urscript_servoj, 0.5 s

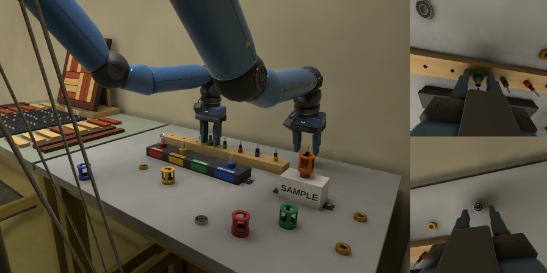R joints 3 32 59 1 -74 -4, 682 -248 903, 28 0 -96, 0 -100 0, 46. L joints -18 30 62 0 -92 18, 583 48 894, 0 0 -100, 0 -100 0, 42. Torso joints 777. Base. Camera -171 -516 1203, 75 59 -30, 61 -79 0
servoj([0.0608, 0.5510, 1.0281, 0.0170, -1.2917, -0.0637]) # right
rq_move(129) # right
servoj([-0.3215, 0.5185, 1.0847, 0.0003, -1.6053, 0.3218]) # left
rq_move(142) # left
set_torso([0.777])
set_base([0.000, 0.000, 0.0000])

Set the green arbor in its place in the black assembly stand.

servoj([0.0557, 0.5444, 0.9890, 0.0186, -1.1835, -0.0605]) # right
servoj([-0.3211, 0.5195, 1.0793, 0.0007, -1.6020, 0.3212]) # left
rq_move(255) # left
